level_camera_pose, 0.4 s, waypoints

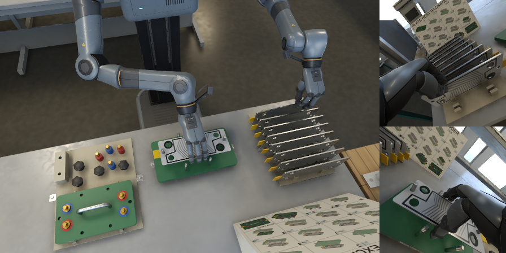R 40 737 366, 7 99 -11, 22 -12 -97, 86, tips 16 -4 124, 28 99 124, 6 97 125, -17 100 121. L 422 706 530, -7 99 -11, -26 9 96, 0, tips 17 -39 123, 24 -53 125, 6 -54 124, -13 -42 57. Base. Camera 803, 1 86 52, 100 -2 0
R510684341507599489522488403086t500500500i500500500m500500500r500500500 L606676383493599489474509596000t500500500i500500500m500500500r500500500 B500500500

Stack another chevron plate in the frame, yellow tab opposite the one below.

R510691342505600497522496403071t501515503i499488502m500496500r500498500 L604659382492599488474509596000t504472487i499516493m500513493r500499499
